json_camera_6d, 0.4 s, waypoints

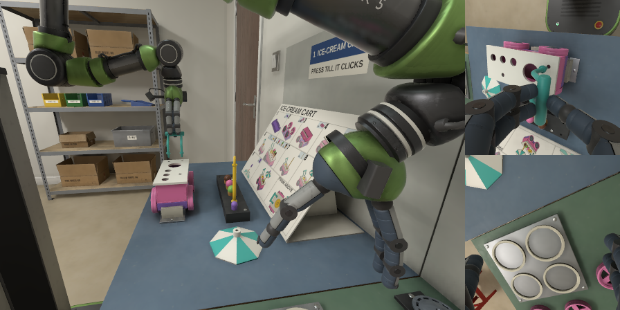R 116 122 269, -18 94 30, 97 22 -11, 126, tips 0 -75 146, 12 74 147, -12 74 147. L -182 -76 678, 7 98 -19, -15 20 97, 8, tips 0 12 145, 12 -13 147, -12 -13 146. Base. Camera 313, 1 -96 -29
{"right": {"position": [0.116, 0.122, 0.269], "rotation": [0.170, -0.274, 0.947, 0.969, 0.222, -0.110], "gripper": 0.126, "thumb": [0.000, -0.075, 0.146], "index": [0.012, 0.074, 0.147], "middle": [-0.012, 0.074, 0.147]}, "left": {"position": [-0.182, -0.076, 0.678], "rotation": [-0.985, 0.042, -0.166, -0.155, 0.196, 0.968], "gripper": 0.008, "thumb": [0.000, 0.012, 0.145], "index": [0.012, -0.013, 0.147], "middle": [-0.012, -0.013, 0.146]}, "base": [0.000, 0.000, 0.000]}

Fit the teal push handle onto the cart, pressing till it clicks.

{"right": {"position": [0.116, 0.122, 0.269], "rotation": [0.170, -0.274, 0.947, 0.969, 0.223, -0.109], "gripper": 0.126, "thumb": [0.000, -0.075, 0.146], "index": [0.012, 0.074, 0.147], "middle": [-0.012, 0.074, 0.147]}, "left": {"position": [-0.183, -0.069, 0.679], "rotation": [-0.983, 0.044, -0.178, -0.166, 0.197, 0.966], "gripper": 0.000, "thumb": [0.000, -0.004, 0.138], "index": [0.012, 0.001, 0.141], "middle": [-0.012, 0.000, 0.142]}, "base": [0.000, 0.000, 0.000]}
